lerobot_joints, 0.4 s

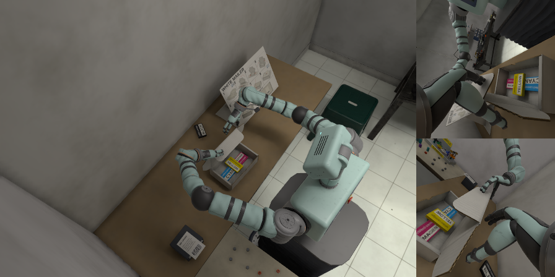R joints 58 31 -25 70 118 -98 -24, 560 -92 198, 0 19 -98, 7 98 19, 77, tips 12 -6 104, 18 84 105, 4 84 105. L joints 101 49 -115 73 -21 71 28, 525 101 205, 17 -38 -91, 59 78 -21, 81, tips 13 11 103, 17 -89 104, 4 -89 105. Torso joints 285. Base. Camera 14 586 1542, 38 -35 -86, -74 -66 -6
{"right_j1.pos": 58.3, "right_j2.pos": 30.6, "right_j3.pos": -24.8, "right_j4.pos": 70.4, "right_j5.pos": 117.8, "right_j6.pos": -97.8, "right_j7.pos": -24.4, "right_grip.pos": 95, "right_thumb_x.pos": 12.4, "right_thumb_y.pos": -5.5, "right_thumb_z.pos": 104.3, "right_index_x.pos": 18.2, "right_index_y.pos": 83.8, "right_index_z.pos": 105.1, "right_middle_x.pos": 3.7, "right_middle_y.pos": 84.0, "right_middle_z.pos": 105.4, "left_j1.pos": 100.8, "left_j2.pos": 49.2, "left_j3.pos": -115.0, "left_j4.pos": 72.5, "left_j5.pos": -20.5, "left_j6.pos": 71.0, "left_j7.pos": 27.8, "left_grip.pos": 100, "left_thumb_x.pos": 12.8, "left_thumb_y.pos": 10.9, "left_thumb_z.pos": 103.1, "left_index_x.pos": 17.5, "left_index_y.pos": -88.7, "left_index_z.pos": 104.3, "left_middle_x.pos": 3.8, "left_middle_y.pos": -89.2, "left_middle_z.pos": 105.2, "t1.pos": 285.3, "forward.pos": 0.0, "left.pos": 0.0, "turn_left.pos": 0.0}

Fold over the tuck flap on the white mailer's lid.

{"right_j1.pos": 57.9, "right_j2.pos": 30.4, "right_j3.pos": -24.9, "right_j4.pos": 70.3, "right_j5.pos": 117.3, "right_j6.pos": -97.4, "right_j7.pos": -24.9, "right_grip.pos": 95, "right_thumb_x.pos": 13.2, "right_thumb_y.pos": -5.0, "right_thumb_z.pos": 103.9, "right_index_x.pos": 17.7, "right_index_y.pos": 83.3, "right_index_z.pos": 104.8, "right_middle_x.pos": 3.7, "right_middle_y.pos": 83.9, "right_middle_z.pos": 105.5, "left_j1.pos": 98.9, "left_j2.pos": 48.6, "left_j3.pos": -114.2, "left_j4.pos": 70.7, "left_j5.pos": -20.0, "left_j6.pos": 73.1, "left_j7.pos": 26.1, "left_grip.pos": 99, "left_thumb_x.pos": 12.8, "left_thumb_y.pos": 10.9, "left_thumb_z.pos": 103.5, "left_index_x.pos": 18.5, "left_index_y.pos": -89.7, "left_index_z.pos": 103.3, "left_middle_x.pos": 3.8, "left_middle_y.pos": -87.3, "left_middle_z.pos": 105.5, "t1.pos": 285.3, "forward.pos": 0.0, "left.pos": -0.1, "turn_left.pos": 0.0}
